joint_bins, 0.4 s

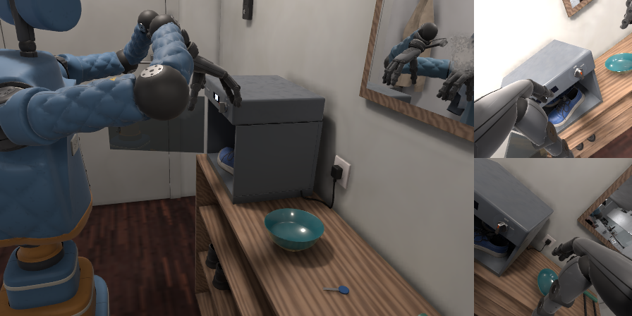R joints 111 33 -76 116 -112 98 -102, 499 -102 1179, 11 0 -99, 99 0 11, 96, tips 17 -13 122, 29 106 123, 6 107 125, -18 107 121. L joints 92 47 -52 122 72 -103 64, 473 187 1169, 0 -9 -100, -100 7 0, 96, tips 17 13 122, 29 -106 123, 6 -107 125, -18 -107 121. Torso joints 355. Camera 260 -1031 1429, 29 87 -39, 95 -30 5

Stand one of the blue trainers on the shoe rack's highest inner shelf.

128 128 128 128 128 128 128 255 128 128 128 128 128 128 128 128 128 128 128 128 116 95 84 121 81 124 152 255 128 128 128 128 128 128 128 128 128 128 128 128 128
